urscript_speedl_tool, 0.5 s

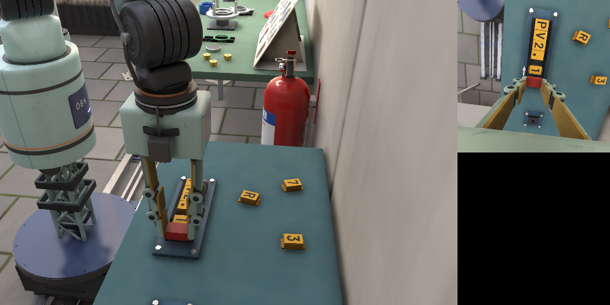R -91 501 534, -1 100 -1, 99 0 -12, 41. Base. Camera 562, 0 55 83, 100 0 0

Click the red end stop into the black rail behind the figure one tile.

speedl(in_tool([0.021, -0.001, 0.003, 0.00, 0.00, 0.00]), a=5)
rq_move(210)
set_base([0.000, 0.000, 0.000])
